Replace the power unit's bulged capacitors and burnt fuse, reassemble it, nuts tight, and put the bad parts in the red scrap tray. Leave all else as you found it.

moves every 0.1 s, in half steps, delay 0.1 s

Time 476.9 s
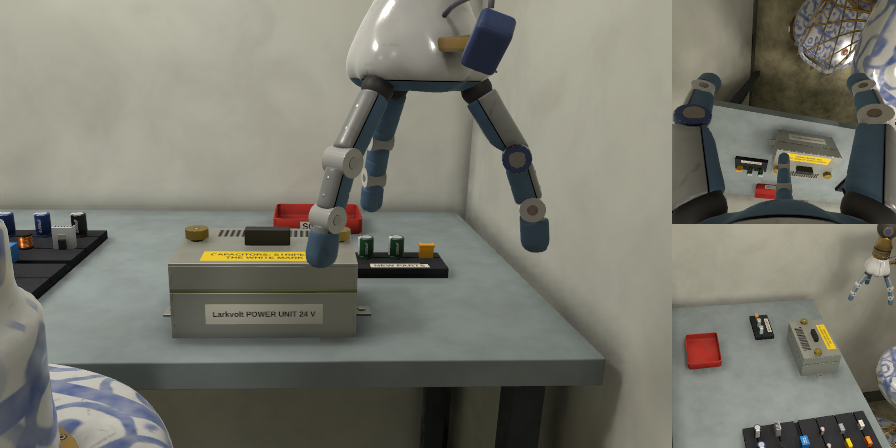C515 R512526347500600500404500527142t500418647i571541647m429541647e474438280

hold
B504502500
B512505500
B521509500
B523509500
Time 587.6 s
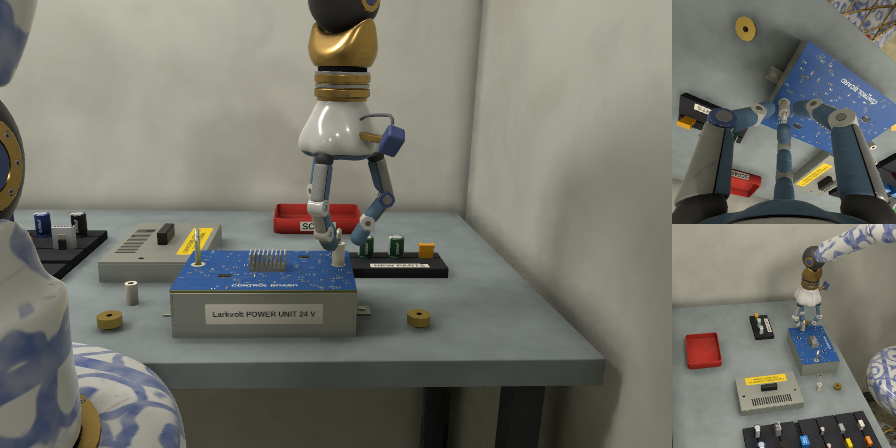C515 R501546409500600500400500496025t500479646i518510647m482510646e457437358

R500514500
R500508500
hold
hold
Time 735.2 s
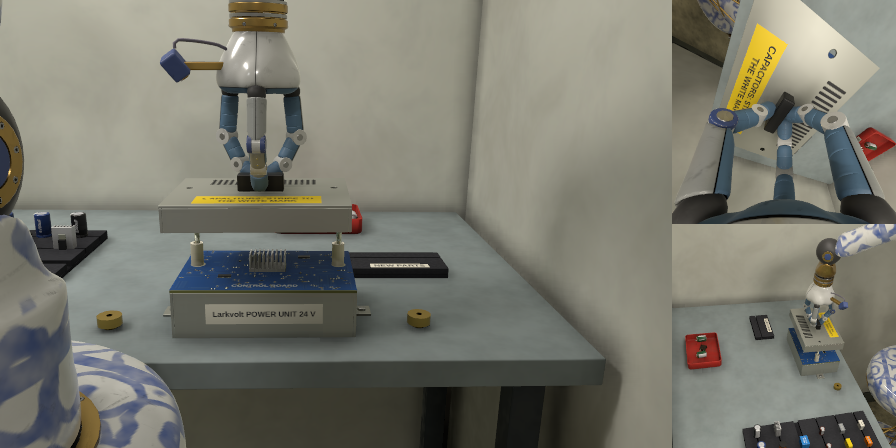C515 R480530406500600501496499600009t500481646i507505643m493505643e451429340

R500526500
R500522500t500520489m500488497
R500512500
hold
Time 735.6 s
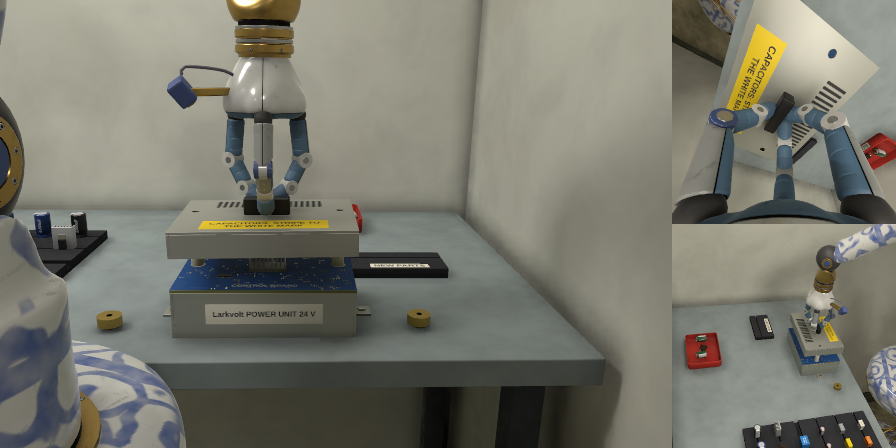C515 R481536405500600501495499600009t500481646i507505643m493505643e452430343

hold
hold
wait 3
R501506502498500501500
R500514504
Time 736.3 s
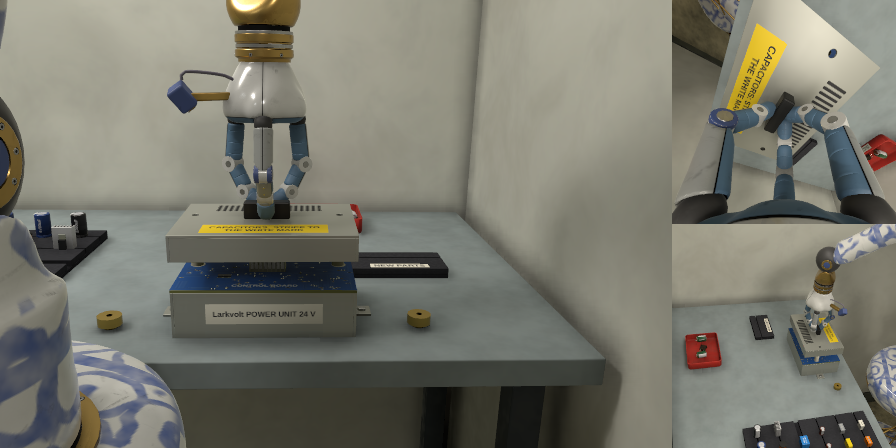C515 R481536406500600501495499600009t500481646i507505643m493505643e452430343

R500512504
R500506500
R499506498
R500508500
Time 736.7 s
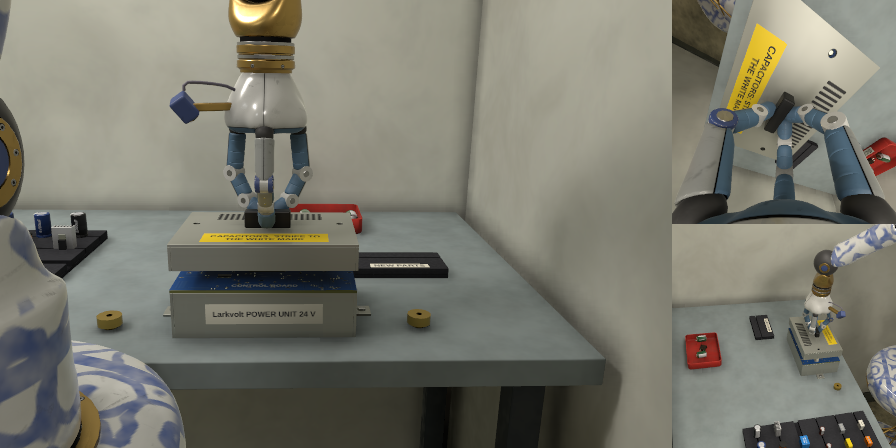C515 R481539406500600500495500600009t500481646i507505643m493505643e453431345

R500510500
R500512500
R500512500
R500510500
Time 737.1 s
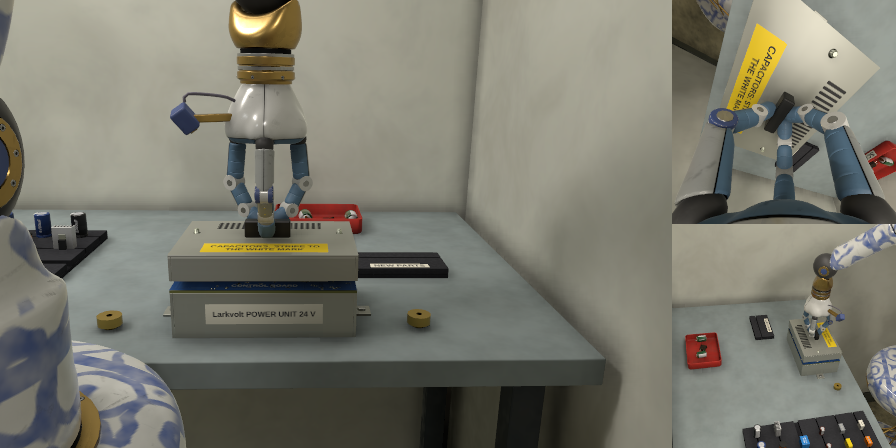C515 R481542406500600500495500600009t500481646i507505643m493505643e453431347

R500508500
R500506500
hold
hold
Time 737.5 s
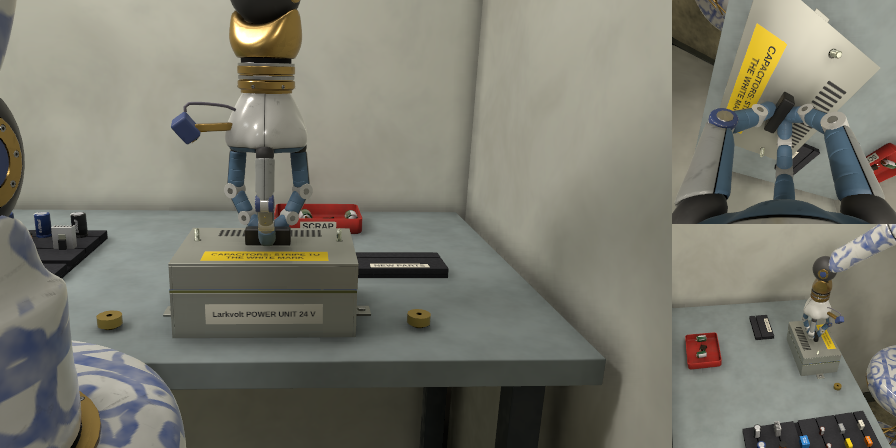C515 R481544406500600500495500600009t500481646i507505643m493505643e453432348

R500500500
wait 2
Rt500511495i499496498m501496498
Rt500499500i499500500m501500500
Ri501500500m499500500
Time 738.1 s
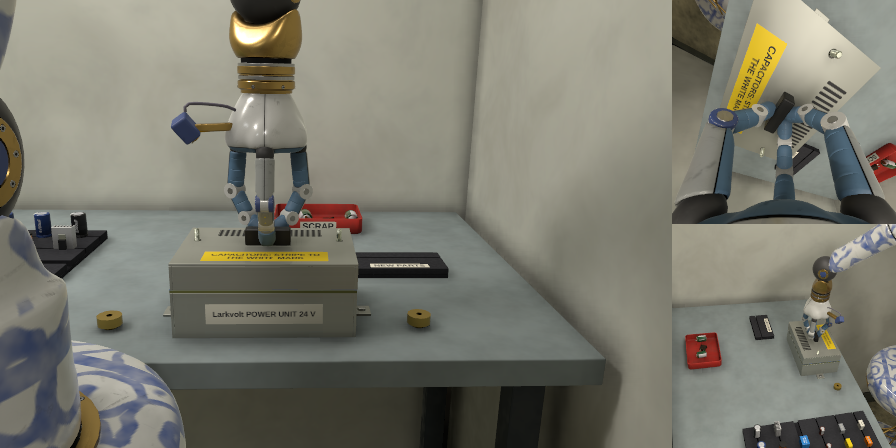C515 R481544406500600500495500600009t500481646i507505643m493505643e453432348

Rt500499500i502500500m498500500
Rt500499500i503501500m497501500
Rt500498499i503501500m497501500
Rt500495500i510505502m489505502
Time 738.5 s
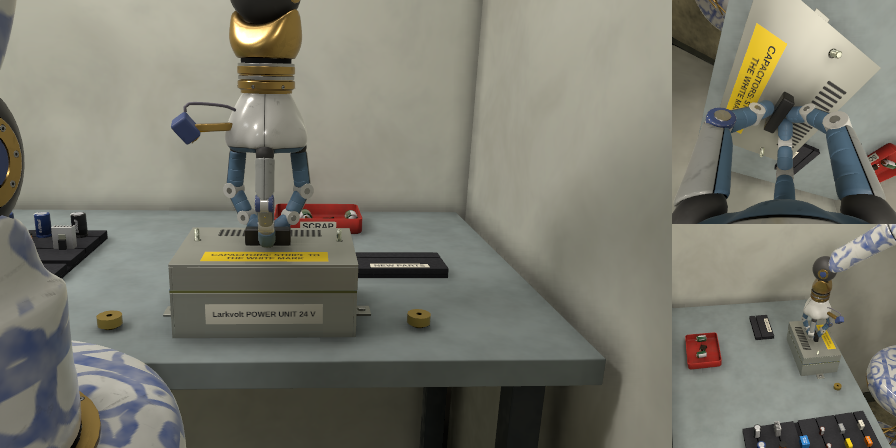C515 R481544406500600500495500600014t500478646i509507643m491507643e453432348

Rt500495500i511505502m489505502
Rt500498501i509504503m491504503
Rt500501501i505502502m495502502
hold
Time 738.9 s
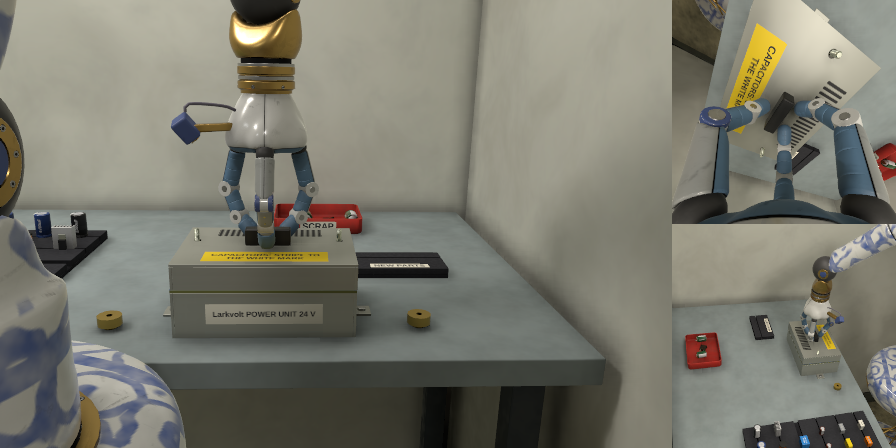C515 R481544406500600500495500600032t500474647i519512646m481512646e453432348

Rt500501500i502500501
R500494500
R500484500i501500500
R491470496m499500500
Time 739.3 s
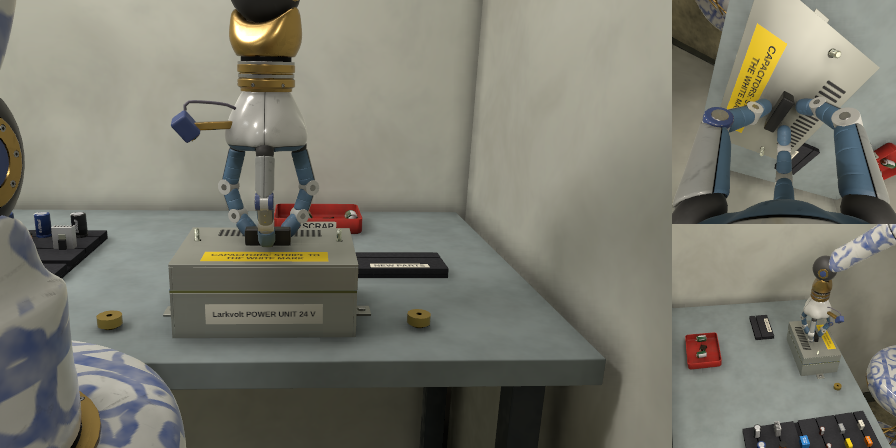C515 R481543406500600500495500600033t500475647i521512647m479512647e453431348

R475460491
R449462483
R423476477
R406496472
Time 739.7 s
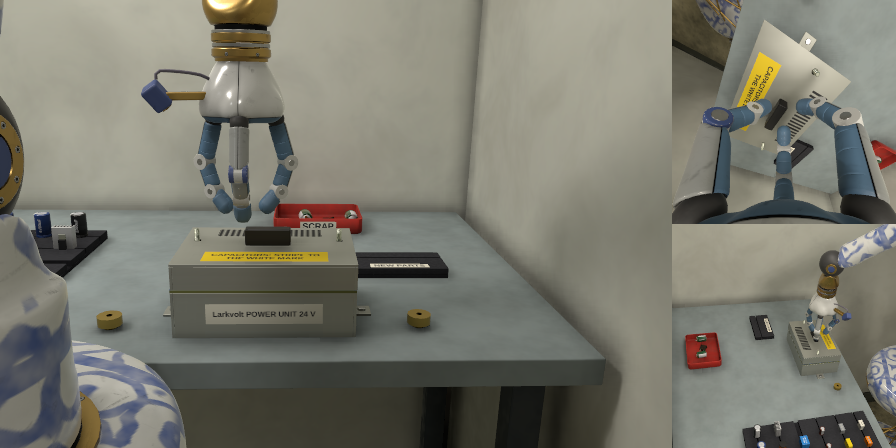C515 R473536403500600500495500600033t500475647i522512646m478512647e451429341

R403512470
R408526471
R414542473
R423558477
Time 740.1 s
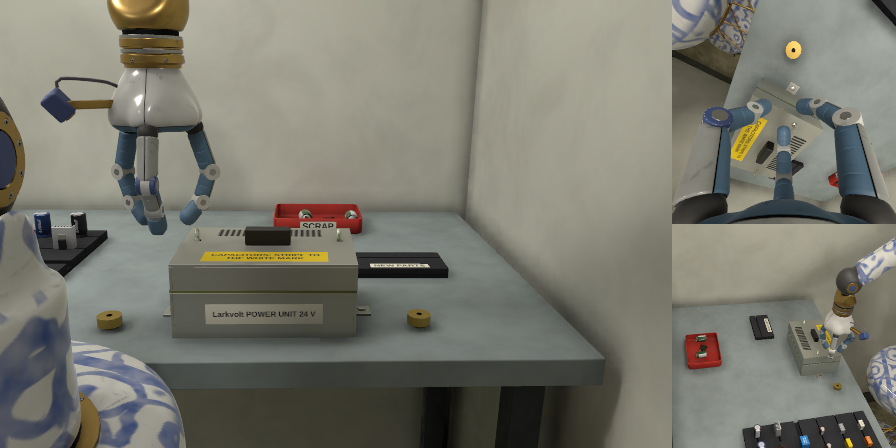C515 R452539397500600500495500600034t500475647i522512646m478512647e447427333

R436570481
R458570487
R480558493501500502500
R492538498
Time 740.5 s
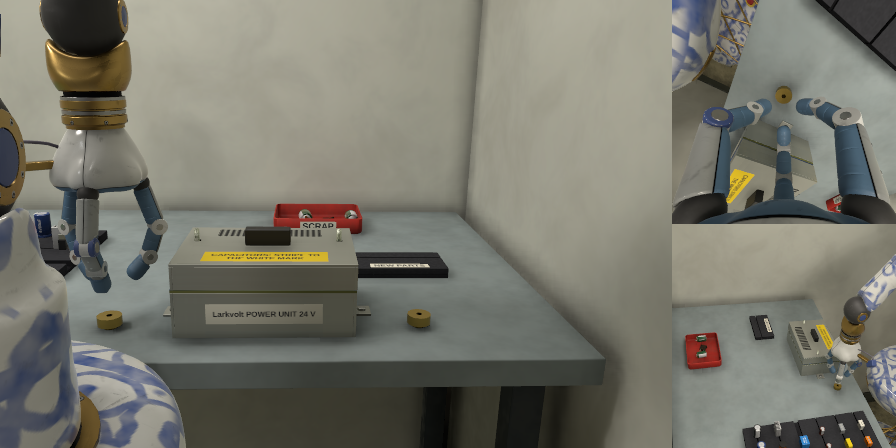C515 R440554393500600499495501600034t500475647i522512646m478512647e444429340

R497516499
hold
hold
hold
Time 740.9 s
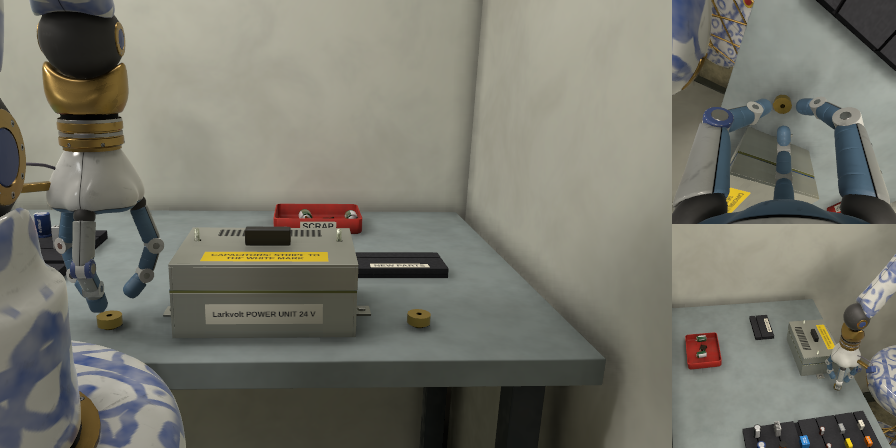C515 R440557393500600500495500600034t500475647i522512646m478512647e444430344

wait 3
R502510499
R501520497
R501526497
R500526500
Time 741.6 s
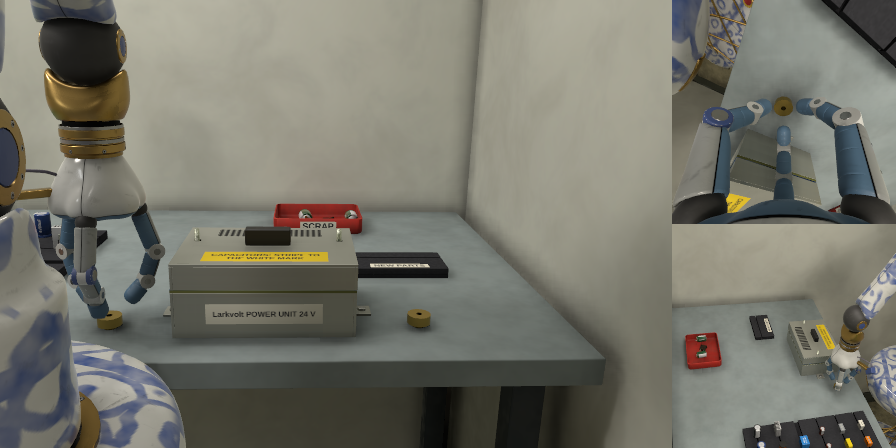C515 R440560393500600500495500600034t500475647i522512646m478512647e444431346

R500522500
R500514500
R500506500
hold
